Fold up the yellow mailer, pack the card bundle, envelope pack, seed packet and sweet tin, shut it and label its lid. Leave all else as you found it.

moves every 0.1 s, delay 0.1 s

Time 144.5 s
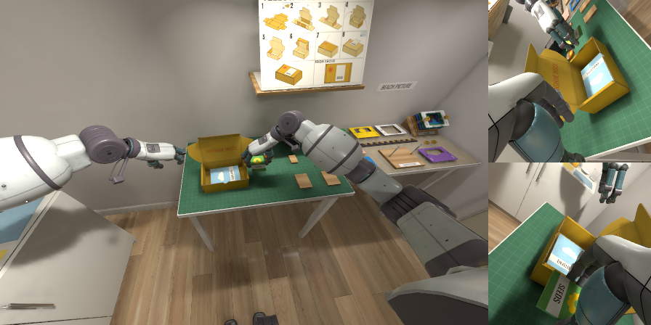C549 R511647379498599510401500490062t521516653i530598655m506598655e616614305 L421631365483591539409500459054t521479653i530405655m506405655e336559250 E491549

R443499493500497500500
R443498493500497500500e462505520
R443499492500497500500
R447500493501497501500
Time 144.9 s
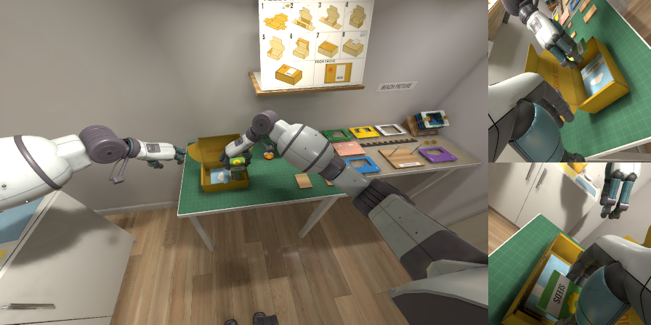C549 R490647376498599510401500486062t521516653i530598655m506598655e604616311 L421631365483591539409500459054t521479653i530405655m506405655e336559250 E491549

R467501495
R489499499500499501500
hold
R502500500
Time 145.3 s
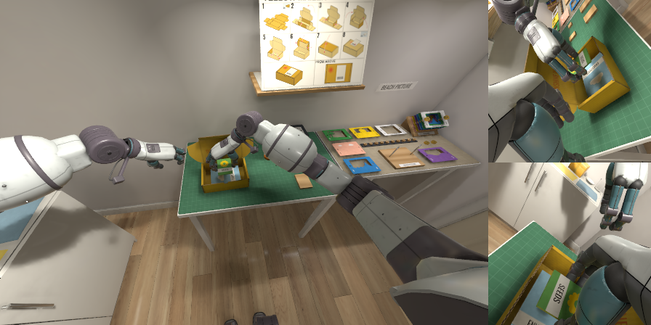C549 R478647375498599510401499483062t521516653i530598655m506598655e593618315 L421632365483591539409500459054t521479653i530405655m506405655e337559250 E491549

hold
hold
R497516501
R495531502500499499500
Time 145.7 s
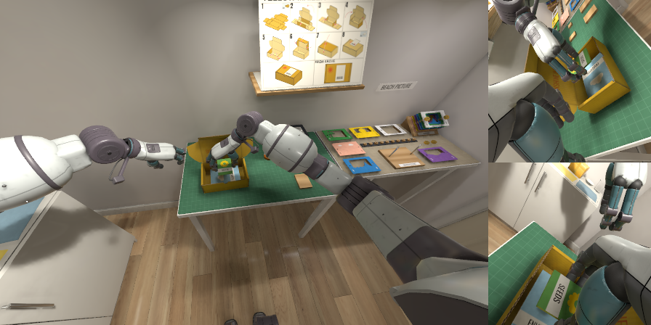C549 R478648375497599510401499483062t521516653i530598655m506598655e593618315 L421632365483591539409500459054t521479653i530405655m506405655e336559250 E491549

R496536501
R499527502501500500500
R500521500
R500514499t501506500i500496500m500498500
